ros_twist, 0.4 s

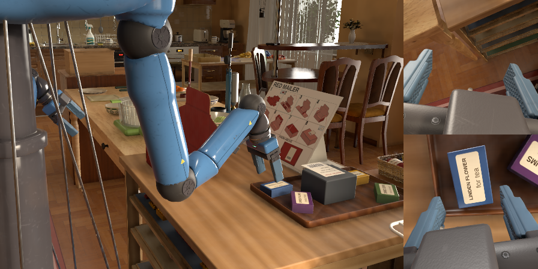R 477 -424 855, 28 -20 -94, -60 -80 0, 72. L 457 261 940, 48 -46 -74, -87 -32 -37, 94. Base. Camera -741 -697 1310, 89 36 -27, 38 -93 1

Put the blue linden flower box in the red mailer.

right_twist: {linear: {x: 0.027, y: -0.018, z: -0.042}, angular: {x: 0.00, y: 0.00, z: 0.00}}
right_gripper: {position: 0.072}
left_twist: {linear: {x: 0.000, y: 0.000, z: 0.000}, angular: {x: 0.00, y: 0.00, z: 0.00}}
left_gripper: {position: 0.094}
cmd_vel: {linear: {x: 0.000, y: 0.000}, angular: {z: 0.000}}
